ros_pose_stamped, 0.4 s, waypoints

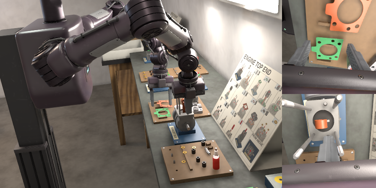R 485 -35 107, 0 18 -98, 100 2 0, 0. L 412 211 39, -7 -22 -97, 100 4 -8, 70. Base. Camera 277 -1109 630, 3 93 -38, 99 -8 -11
right_pose: {position: {x: 0.4850, y: -0.0347, z: 0.1075}, orientation: {x: -0.698, y: -0.710, z: -0.066, w: 0.065}}
right_gripper: {position: 0.0000}
left_pose: {position: {x: 0.4115, y: 0.2107, z: 0.0391}, orientation: {x: 0.685, y: 0.720, z: -0.103, w: 0.051}}
left_gripper: {position: 0.0700}
base: {forward: 0.0000, left: 0.0000, turn_left: 0.000}

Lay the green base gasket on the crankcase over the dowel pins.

right_pose: {position: {x: 0.4845, y: -0.0347, z: 0.1081}, orientation: {x: -0.698, y: -0.710, z: -0.067, w: 0.064}}
left_pose: {position: {x: 0.4102, y: 0.2066, z: 0.0169}, orientation: {x: 0.686, y: 0.719, z: -0.103, w: 0.056}}
base: {forward: -0.0002, left: -0.0002, turn_left: 0.000}
